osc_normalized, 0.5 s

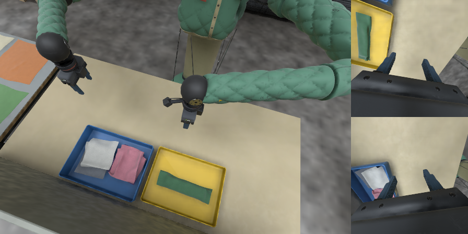R 716 -407 239, 0 0 -100, -100 -10 0, 71. L 719 72 239, 0 0 -100, -100 -9 0, 70. Base. Camera 988 84 847, -39 -9 -92, -31 95 4

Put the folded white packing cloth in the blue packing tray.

done
